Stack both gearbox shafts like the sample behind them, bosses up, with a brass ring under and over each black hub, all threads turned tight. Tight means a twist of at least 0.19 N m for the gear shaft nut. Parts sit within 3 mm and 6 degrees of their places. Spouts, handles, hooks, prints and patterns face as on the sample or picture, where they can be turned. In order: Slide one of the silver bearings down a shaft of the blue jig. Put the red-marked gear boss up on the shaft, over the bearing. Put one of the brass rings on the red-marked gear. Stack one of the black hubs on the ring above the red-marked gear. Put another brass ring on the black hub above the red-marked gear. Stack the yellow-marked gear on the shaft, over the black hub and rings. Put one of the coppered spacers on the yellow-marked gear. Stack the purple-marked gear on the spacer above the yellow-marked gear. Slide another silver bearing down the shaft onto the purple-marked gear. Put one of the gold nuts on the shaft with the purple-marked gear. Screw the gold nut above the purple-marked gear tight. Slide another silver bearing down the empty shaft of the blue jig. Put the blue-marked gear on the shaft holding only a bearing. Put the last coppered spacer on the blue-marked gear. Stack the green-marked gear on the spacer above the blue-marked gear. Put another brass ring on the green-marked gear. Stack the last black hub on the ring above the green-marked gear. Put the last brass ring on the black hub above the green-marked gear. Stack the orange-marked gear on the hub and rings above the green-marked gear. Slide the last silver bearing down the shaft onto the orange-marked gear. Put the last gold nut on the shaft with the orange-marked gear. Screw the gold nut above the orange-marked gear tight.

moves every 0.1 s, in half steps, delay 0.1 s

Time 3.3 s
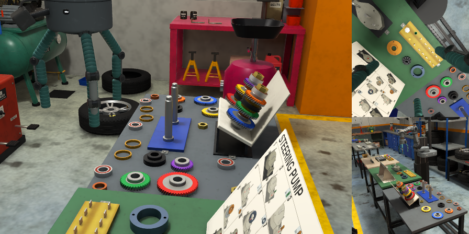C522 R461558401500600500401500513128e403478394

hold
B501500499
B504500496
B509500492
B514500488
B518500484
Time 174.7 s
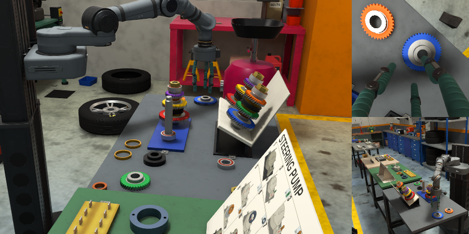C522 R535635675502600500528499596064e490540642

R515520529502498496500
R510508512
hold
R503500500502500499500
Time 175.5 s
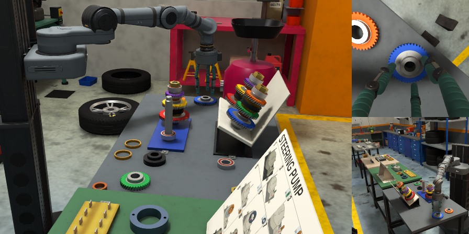C522 R538640683503600502527498596064e490551648

R500538500
R500528500500502500476
R500516500
hold
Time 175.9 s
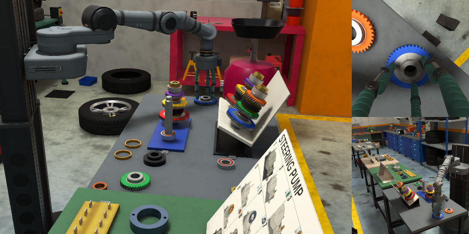C522 R538647683503600501527498596064e490557649

hold
hold
hold
hold
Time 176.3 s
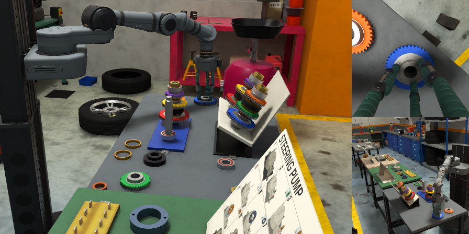C522 R538648683503600502528498596048e489558649

R500492497
R498480491500498500490
R491458474
R485438458e502410451
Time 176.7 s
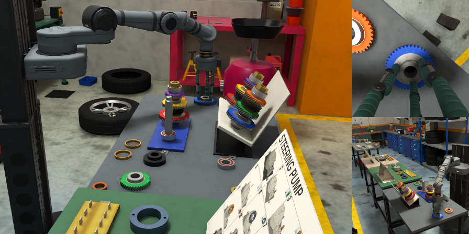C522 R538646682503600501527498596048e490551646

R475420434e497400432
R469420421
R468422417500502503500
R465428417
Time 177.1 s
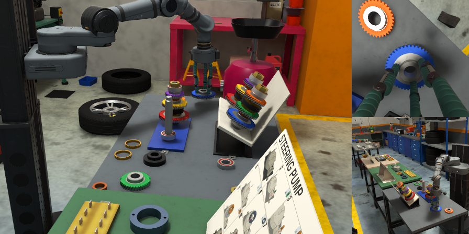C522 R534634670504600502527497596048e489535635

R468428420
R466428418
R468426417
R469426418500500503500
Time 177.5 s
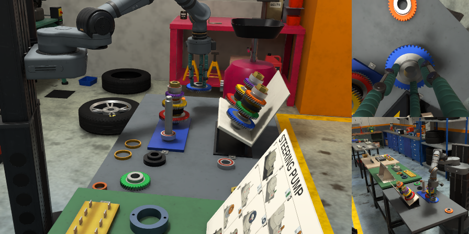C522 R527620652503600501528498596048e483517619

R468428417
R468428417
R468432414497500503500
R468436414
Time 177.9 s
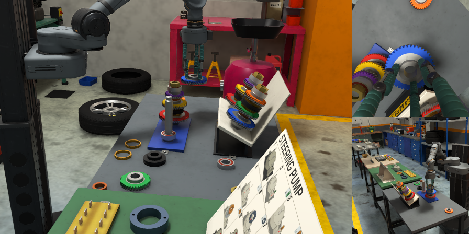C522 R520606634503600502528498596048e475503605

R465452411
R464464407
R462478401500500503500
R462488401
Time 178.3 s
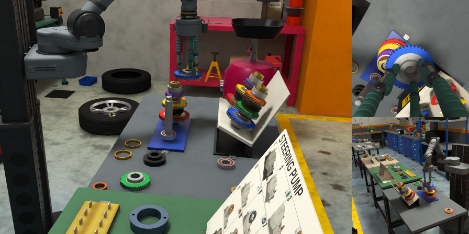C522 R513597615502600501527499596048e465493590

R462494398
R459492398
R459492398498500501500e461490439
R461492399497500503500
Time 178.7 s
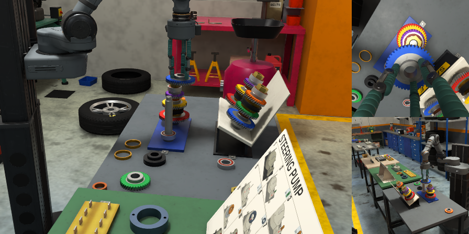C522 R505596593501600501527499596048e457489577

R464494409
R470494423
R479494445
R486492465
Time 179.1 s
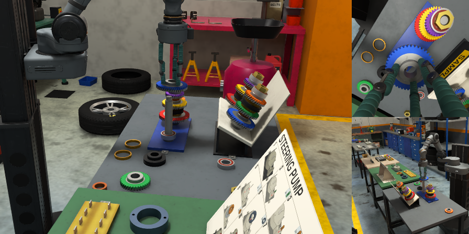C522 R497596574500600500527500596048e450487566

R494494487
R497494497
hold
hold
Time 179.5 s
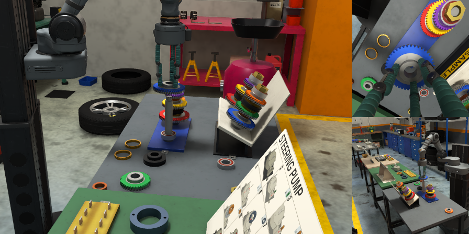C522 R495596569500600500527500596048e448486564

R500512500
R500530500
R497540500
R500542500
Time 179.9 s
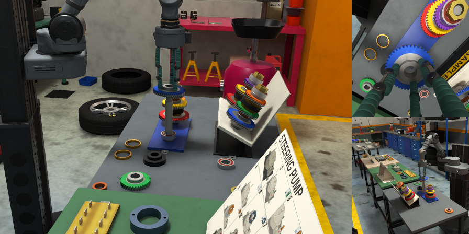C522 R495600569500600500527500596048e450488564

R497554500
R497568500
R498580501
R498584501
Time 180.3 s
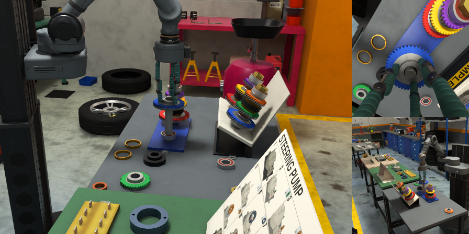C522 R496613569500600500527500596048e458493564

R498584501e546560505
R497578500e539560503
R497558500e528548502
R498538501500500500513
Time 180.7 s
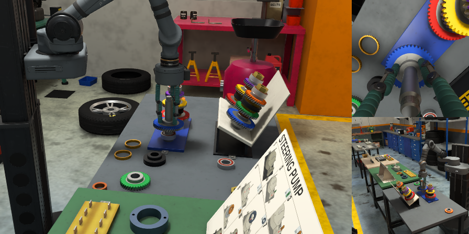C522 R496634569500600500527500596048e470509566

R498516501
hold
hold
hold
